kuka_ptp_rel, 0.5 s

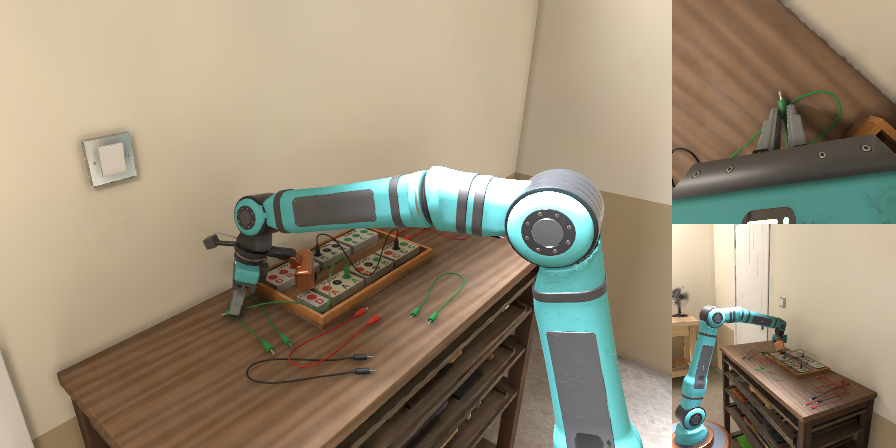R joints -28 11 94 13 60 136, 713 392 25, 13 28 -95, 92 -40 1, 10. Base. Camera -187 695 632, 77 -48 -41, -54 -84 -1

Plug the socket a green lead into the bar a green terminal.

PTP_REL {A1 0.74, A2 -5.17, A3 -2.88, A4 -18.00, A5 0.30, A6 -11.05}
GRIP(0.0)
